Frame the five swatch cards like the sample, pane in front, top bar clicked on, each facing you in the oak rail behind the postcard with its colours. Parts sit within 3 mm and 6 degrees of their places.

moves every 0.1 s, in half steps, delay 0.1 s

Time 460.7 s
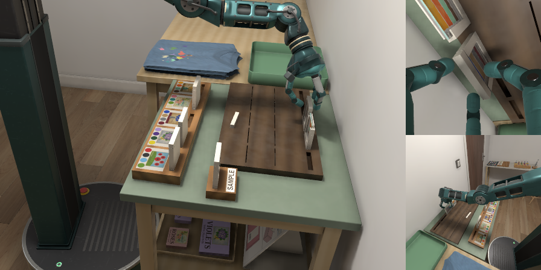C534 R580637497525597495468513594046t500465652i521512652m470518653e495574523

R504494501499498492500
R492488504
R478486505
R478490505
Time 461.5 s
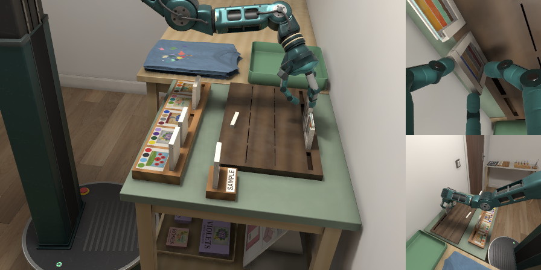C534 R577636499530595495468515593046t500465652i521512652m469518652e489583524

R493544499t500500501
R492544501m501499502
R493540499t500500502m502499503
R496526499
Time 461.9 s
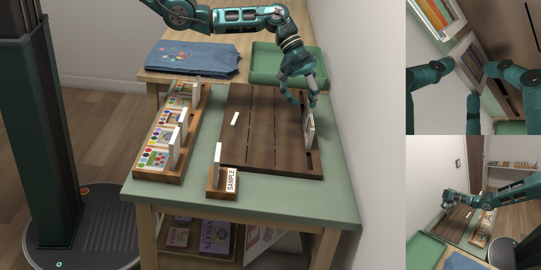C534 R577636499533594494468517593046t500465653i521512652m469518652e488584524

R496512499m502499504
R496502499
R500492500t500500499m500500499
R510492498m498501496
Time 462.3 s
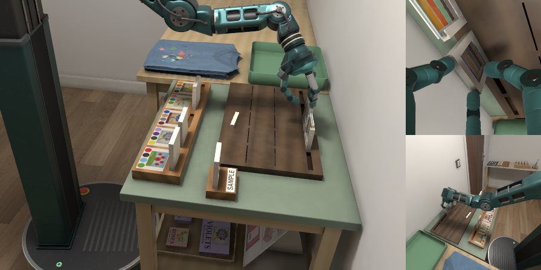C534 R577635499530595495468515593045t500465654i521512652m471517655e488584524

R522496495m496502496
R524502494m499501499
R518510497
R508518499
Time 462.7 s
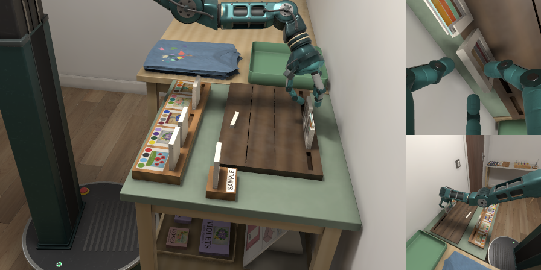C534 R581636498529596495467515593047t500465653i521512652m469518652e493576523

R502522501m501499501
R493516502
R490506502
R492502501
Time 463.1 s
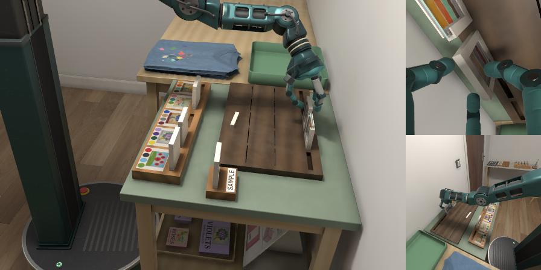C534 R580639498529596495467515593046t500465653i521512652m470518653e493577523

hold
hold
hold
Rt500506500i487493499m505497500
Ri482490493
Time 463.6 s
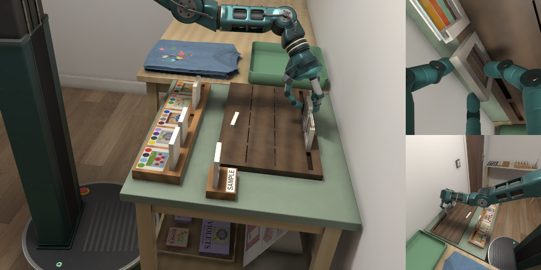C534 R580639498529596495468515593046t500465653i520512652m470517653e492578523

Ri482489491
Ri484491490
Rt500502499i481489486m502499499
Rt500503499i481489485m504498499
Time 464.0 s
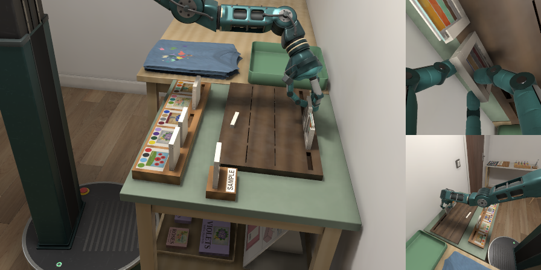C534 R580639498529596495468515593030t500470653i507504648m473516653e492578523

Rt500504498i481489484m506497498
Rt500505498m507496498
Rt500506498m509495498
Rt500507498m510494498
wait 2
R500494500
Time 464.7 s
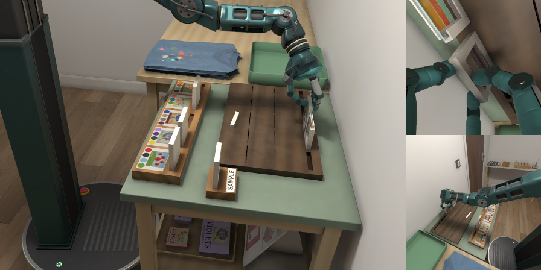C534 R580639498529596495467515593028t500470652i506504647m474515653e492578523

R500488500
R500482500
R500478500
R500482500
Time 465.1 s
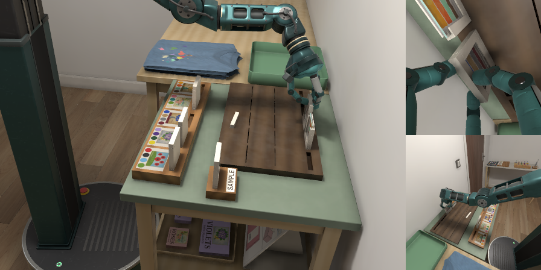C534 R580636498529596495468515593028t500470652i506504647m474515653e492578523

R500490500
R500496500
hold
hold
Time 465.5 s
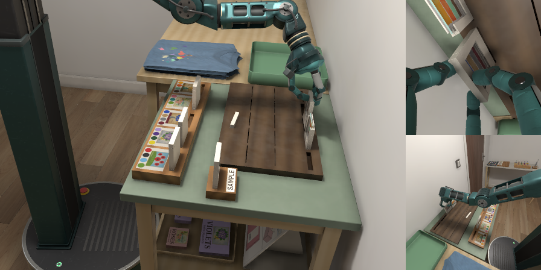C534 R580635498529596495467515593028t500470652i506504647m474515653e492578524

R474496497502500501500
R444494495503500503500
R414496494503500505500
R399492494505500507500
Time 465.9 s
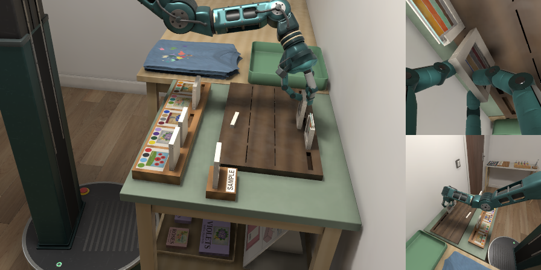C534 R570634497527596496467513594028t500470652i506504647m474515653e483589523

R391490493505500507500
R393492491505502507500
R393492491505502509500
R393492491505500509500
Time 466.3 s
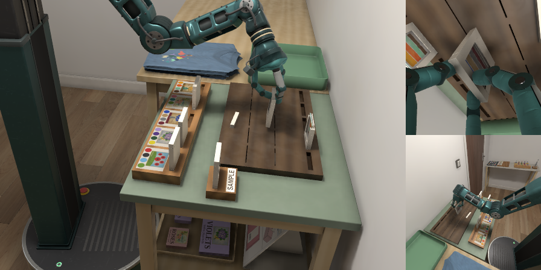C534 R547632496523597499468508594028t500470652i506504647m474515653e468603522

R391492490505500509500
R390492492506500508500
R393492491505500507500
R393492491504500508500
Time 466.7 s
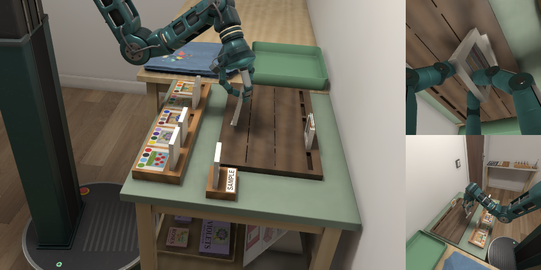C534 R524630494518598503467503594028t500470652i506504647m474515653e454610522

R397496495504500508500
R403500500505502507500
R415506505
R431508508500500503500
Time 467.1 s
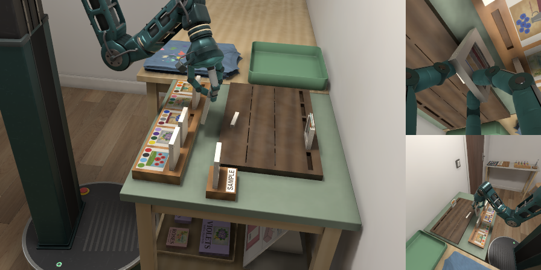C534 R503630494515599505468500595028t500470652i506504647m474515653e441615523

R457508508
R482504503
hold
hold
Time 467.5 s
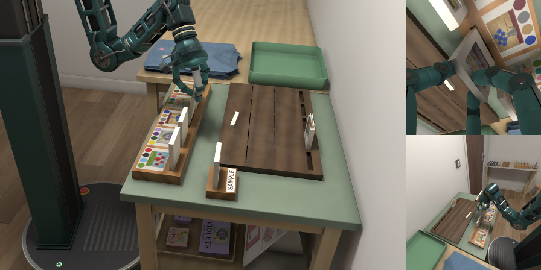C534 R497631495514599505468500595028t500470652i506504647m474515653e435616525

hold
hold
R499504502
R497510500502500501500
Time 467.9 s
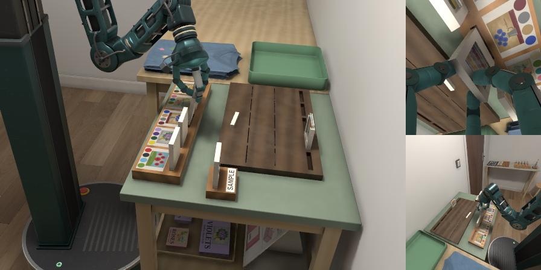C534 R497631495514599505468500595028t500470652i506504647m474515653e435616525

R500510497
R503508497
R503506497
R503506497
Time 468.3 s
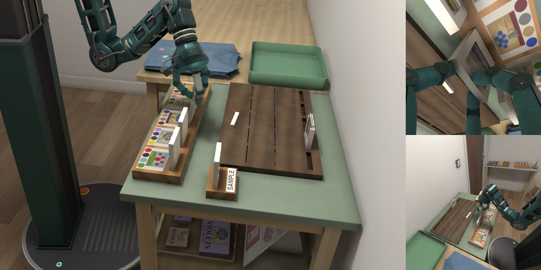C534 R497633495513599506468499595028t500470652i506504647m474515653e435616525

R500504497
R498504499
R499506502497500497500
R496506505493500496500
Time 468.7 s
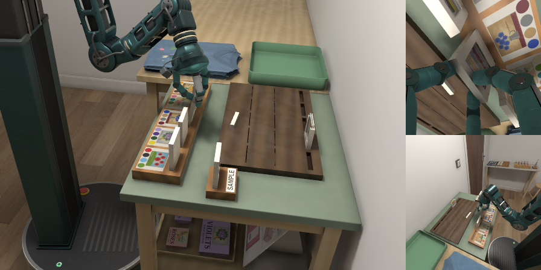C534 R497634495514599505468499595028t500470652i506504647m474515653e434616525

hold
hold
hold
R493502502498500493500
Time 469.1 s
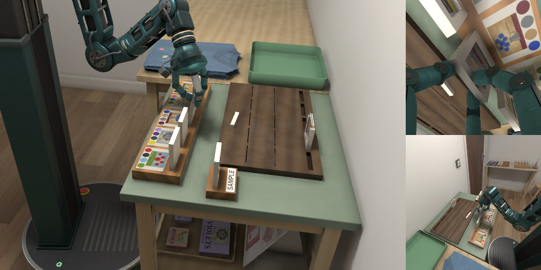C534 R497635495515599503468502595028t500470652i506504647m474515653e432617526

R485504506493500486500
R480506509490500484500
R481504507492500485500
R488502505495500491500
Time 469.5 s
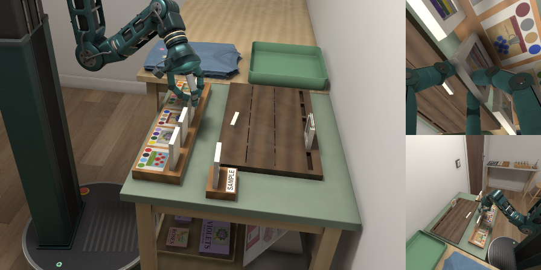C534 R494636496525597498468511594028t500470652i506504647m474515653e421617530

hold
hold
Rt500497500i499499498m496502500
Rt500496500i510506499m493504500
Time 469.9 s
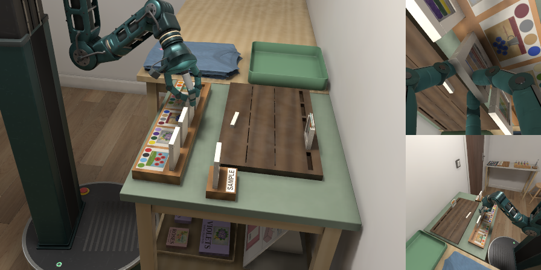C534 R494636497526596497468512594029t500470652i507504648m474515653e419617530

Rt500495500i510506499m491505500
Ri510506498m492505500
Rt500499500i511506503m499500500
Ri506503505m503498499
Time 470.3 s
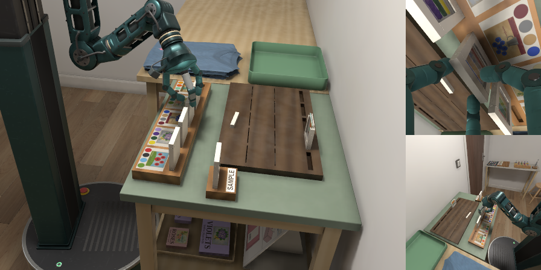C534 R493636497526596497468512594048t500465652i518511646m465520654e419617530

Ri502501505
Ri499499503m503498499
hold
Ri499500501
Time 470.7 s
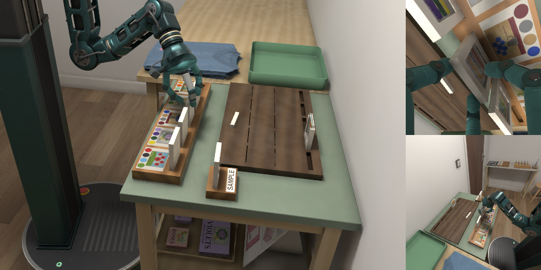C534 R493636497526596497468512594046t500466652i521512652m469518652e419617530

hold
hold
R504478498t500505500i501501500m504498500
R514456499
R547454503502502507500t500505500m504498500
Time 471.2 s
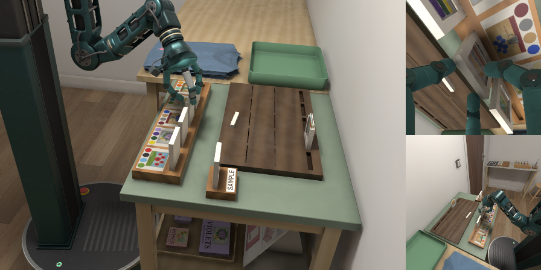C534 R495631496526596497469512594042t500469652i521512652m472516652e423617529

R582468508503506515500t500505500m504498500
R603492513503508521500t500504500m504498500
R606520513504508524500t500501500m502499500
R593550510505510522500t500505498i493496497m507496497
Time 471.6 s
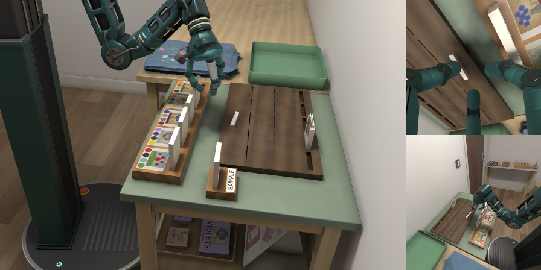C534 R514629498512599498472506596036t500474652i522513652m476514652e449612525

R579568508505510519500t500501500i500500501m502499500
R565572507503508518500t500504499i496498499m505497499
R555562506501504514500t500508497i491495496m510494496
R534540503502502507500t500498501i503502501m499501501
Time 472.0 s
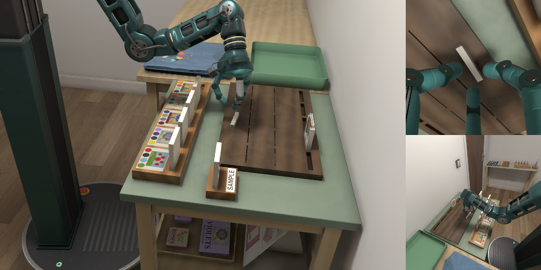C534 R528643500498600500477500597024t500479651i516510651m482510651e463606525

R514518502
hold
Ri503502501
hold
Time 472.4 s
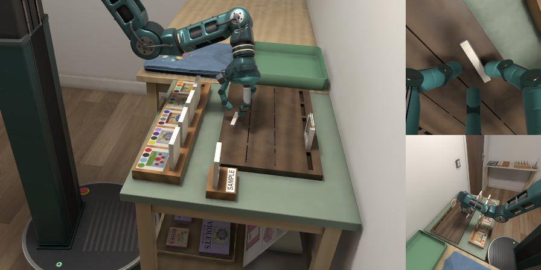C534 R530645500497600501478499597034t500475652i522513653m479512652e464605525

hold
R501520498500502500500
R500538500
R497546500
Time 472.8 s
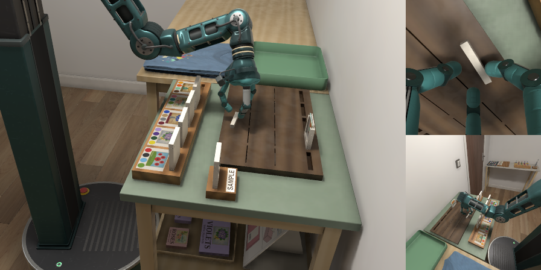C534 R530649500497600501478499598034t500474653i522513653m478513652e463606525

R500538500
R500522500
hold
hold
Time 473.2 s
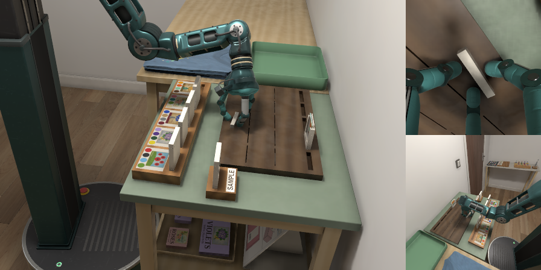C534 R530654500498600501478499598034t500475652i522513653m478512652e462606525

Ri487492498
Ri484491496
Ri484491495
Ri485491493
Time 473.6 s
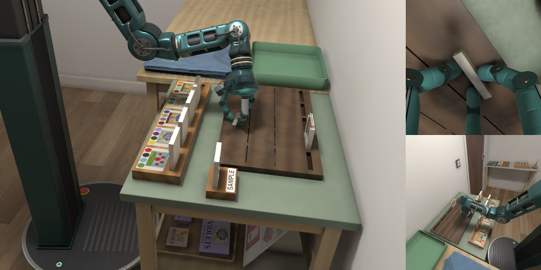C534 R530654500498600501478499598025t500475652i511506651m478512652e462606525

Ri483490491
hold
Rt500501500m501500500
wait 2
R505480497499500494500
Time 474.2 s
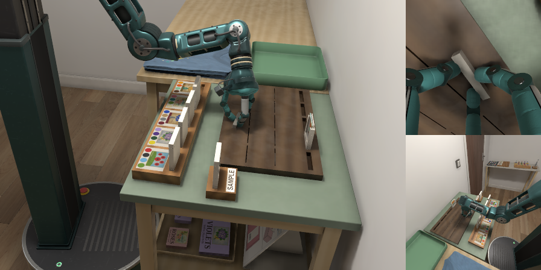C534 R530654500498600501478499598025t500474653i509505651m478513653e462606525

R515460489499498489500
R540452474497496482500
R564460457498494477500
R578464450498492475500
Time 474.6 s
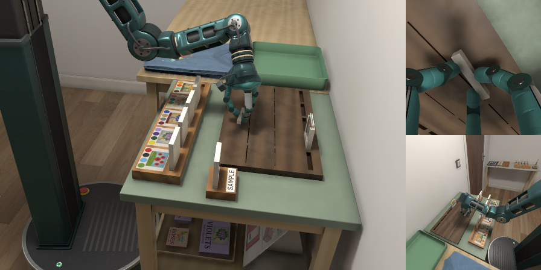C534 R536647496508600499476503597026t500473653i509505651m477513653e465605523

R582466449498492475500
R582466449498494475500
R581466450499494473500
R580466447497494472500
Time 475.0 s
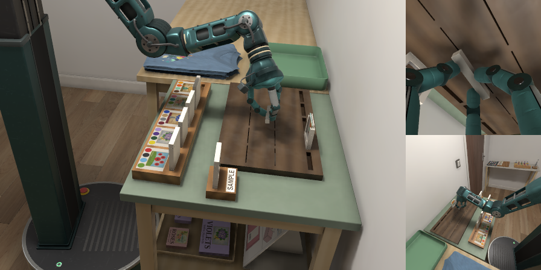C534 R553639485525597499472508596026t500473653i509505651m477513653e472599517

R579468449496494473500
R573478462498494480500
R563492477499496489500
R541498488
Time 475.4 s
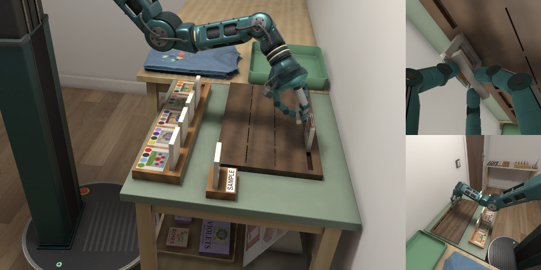C534 R570634476540592500470514594026t500473653i509505651m477513653e480591512

R518500497
R504500501
hold
hold
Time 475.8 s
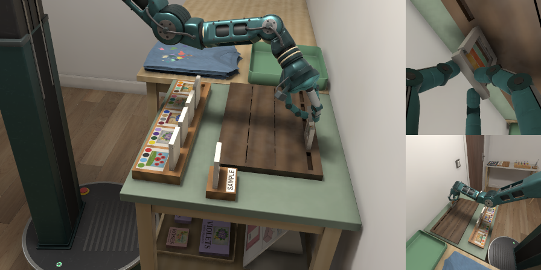C534 R574634475541591499470515594026t500473653i509505651m477513653e482589511

hold
R503504500
R506506499502500501500
R506508499
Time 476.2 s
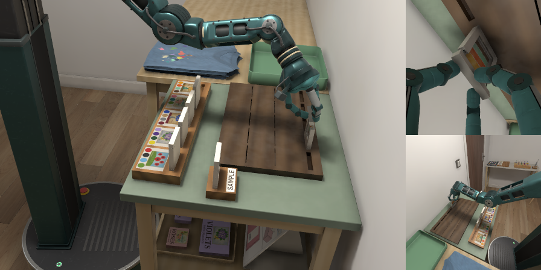C534 R574634475541591499470514594026t500473653i509505651m477513653e482588511

R506508499
R504506501500498503500
R507502504501498506500
R507502504501500511500
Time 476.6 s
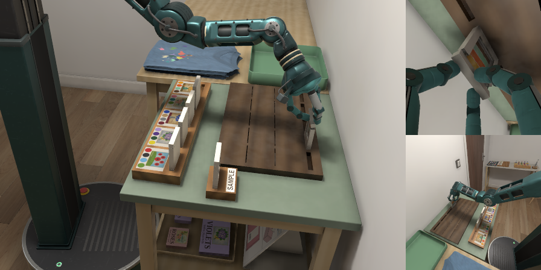C534 R575636475540592500469513594026t500473653i509505651m477513653e484585511

R507502504501500514500
R506502502500500516500
R502504501496498515500
R500502500494498510500
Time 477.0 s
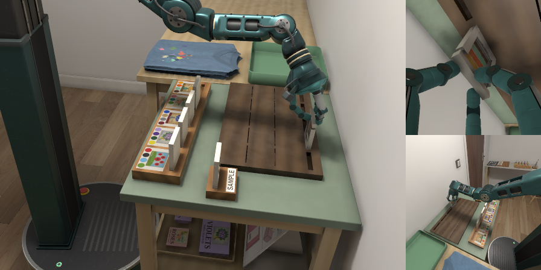C534 R576637476530595500468510594026t500473653i509505651m477513653e491577510

R500502500493500505500
R500500500494500501500
R497502500496500499500
R498502499497500500500
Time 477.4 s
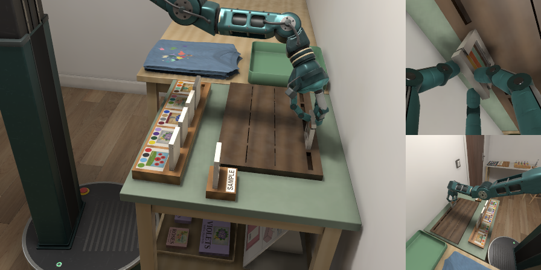C534 R576637476527596496467513593026t500473653i508505651m477513653e491576511

hold
hold
hold
Rt500486500i510506499m490506500
